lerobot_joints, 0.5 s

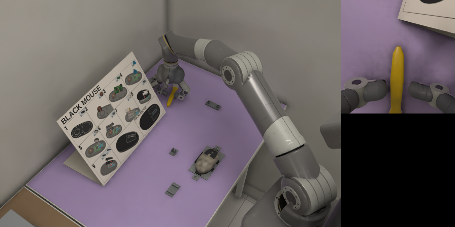R joints 17 58 7 57 -28 76 -60, 761 -168 19, 0 1 -100, 89 46 0, 25, tips 0 -25 158, 30 124 157, 0 23 161, -30 122 159. Torso joints 676. Base. Camera -78 694 1220, 47 -48 -74, -72 -70 0
{"j1.pos": 16.9, "j2.pos": 58.4, "j3.pos": 6.8, "j4.pos": 57.4, "j5.pos": -27.5, "j6.pos": 76.2, "j7.pos": -59.6, "grip.pos": 17, "thumb_x.pos": 0.0, "thumb_y.pos": -25.4, "thumb_z.pos": 157.8, "index_x.pos": 30.3, "index_y.pos": 124.2, "index_z.pos": 157.4, "middle_x.pos": 0.0, "middle_y.pos": 23.1, "middle_z.pos": 160.6, "ring_x.pos": -30.3, "ring_y.pos": 122.4, "ring_z.pos": 159.1, "t1.pos": 675.5, "forward.pos": 0.0, "left.pos": 0.0, "turn_left.pos": 0.0}

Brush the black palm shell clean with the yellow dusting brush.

{"j1.pos": 17.0, "j2.pos": 59.5, "j3.pos": 7.0, "j4.pos": 57.9, "j5.pos": -27.2, "j6.pos": 74.3, "j7.pos": -59.4, "grip.pos": 17, "thumb_x.pos": 0.0, "thumb_y.pos": -25.7, "thumb_z.pos": 158.2, "index_x.pos": 30.3, "index_y.pos": 124.2, "index_z.pos": 157.3, "middle_x.pos": 0.0, "middle_y.pos": 22.7, "middle_z.pos": 160.5, "ring_x.pos": -30.3, "ring_y.pos": 125.5, "ring_z.pos": 156.2, "t1.pos": 675.6, "forward.pos": 0.3, "left.pos": 0.0, "turn_left.pos": 0.0}
